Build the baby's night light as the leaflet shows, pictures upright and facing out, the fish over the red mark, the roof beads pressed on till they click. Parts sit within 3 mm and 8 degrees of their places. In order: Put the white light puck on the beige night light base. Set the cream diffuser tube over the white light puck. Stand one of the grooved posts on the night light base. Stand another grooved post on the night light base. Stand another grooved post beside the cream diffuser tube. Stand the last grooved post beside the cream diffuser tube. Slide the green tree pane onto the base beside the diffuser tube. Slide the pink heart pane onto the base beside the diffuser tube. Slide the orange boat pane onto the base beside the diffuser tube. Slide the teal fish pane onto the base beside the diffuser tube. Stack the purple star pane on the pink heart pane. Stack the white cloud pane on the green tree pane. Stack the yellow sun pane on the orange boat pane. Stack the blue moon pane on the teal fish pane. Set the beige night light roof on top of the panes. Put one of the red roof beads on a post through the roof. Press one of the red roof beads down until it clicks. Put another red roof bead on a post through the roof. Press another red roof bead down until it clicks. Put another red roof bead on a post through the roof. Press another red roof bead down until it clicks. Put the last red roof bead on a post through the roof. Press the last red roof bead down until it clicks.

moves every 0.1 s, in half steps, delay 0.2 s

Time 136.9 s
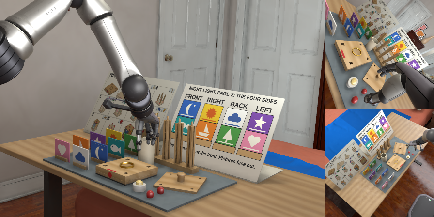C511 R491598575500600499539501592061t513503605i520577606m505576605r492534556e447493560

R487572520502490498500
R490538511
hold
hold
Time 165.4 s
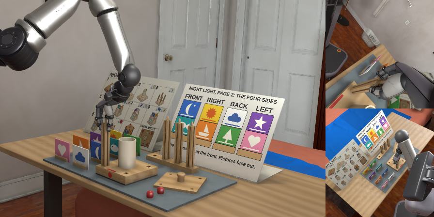C511 R458590613502600501426501567015t513522605i520550605m505551606r492535549e443480607

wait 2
Rt501505499i499498500m500497499
R498496500t500501500i500499500m500499500
Rt500499500i500501500m500501500
R498490500t500497500i500503500m500503500
R498476502t500497500i500504500m500504500
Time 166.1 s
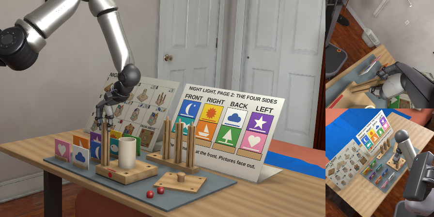C511 R458589613502600501426501567017t513521605i520551606m505551606r492535549e443480608

R502456502500502500500t500494500i500509500m500510500r500500501
R514440504500510500500t500491500i500513500m500513500r500499504
R533434507500522500500t500494499m500510499r500499505e473472494
R565450513500542502500r500499505e493488489
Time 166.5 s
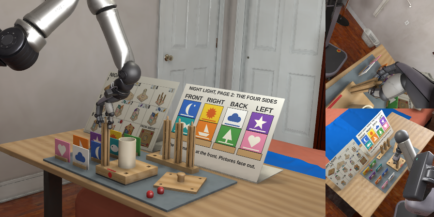C511 R458585613502600501426500567029t513516605i520558606m505559606r492535549e439477608

R594472519500560502500r500500503e518508488
R618490524500576502500e532524490
R631498528500584502500e537530495
R637500529500590500500e536534499
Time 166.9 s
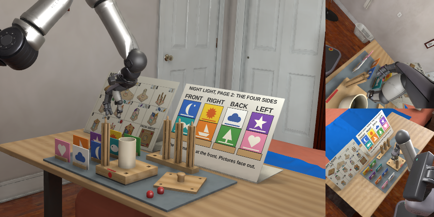C511 R467578615502600501440500580041t513512604i520566606m505566605r492534555e439476607

R642500528500592500500e534536503
R642500528500592500500e531538508
R642500528500592500500e529540512
R641500530500592498500
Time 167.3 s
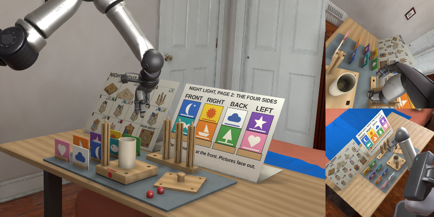C511 R492578620500600500491500600042t513512604i520566606m505566605r492534555e446483607

R639500529500590498500
R629502528500584498500
R614508526502576498500
R582522517502556498500
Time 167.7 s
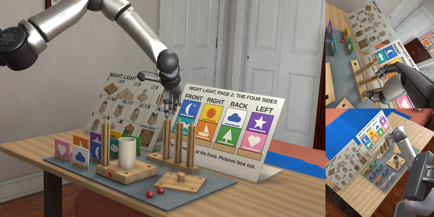C511 R515578625499600499541501591042t513512604i520566606m505566605r492534555e450491611

R549532511500534498500
R522528503500516498500
hold
R500504500
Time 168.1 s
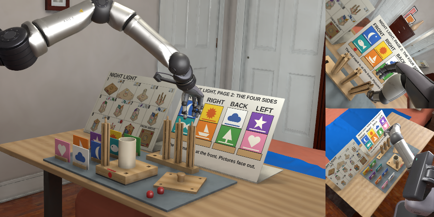C511 R528582628499600500566501575042t513512604i520566606m505566605r492534555e453498614

hold
hold
R498512500t500505500i500495499m500495500
R498524498
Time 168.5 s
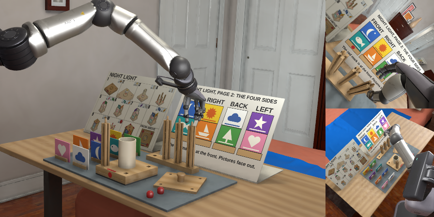C511 R529583628500600500567500574042t513512604i520566606m505566605r492534555e453499614

R498536498t500505500i500495500m500495500
R498542498t500504500i500496500m500495500
R498540500i500496500m500495500
R498534500t500503500i500496500m500495500
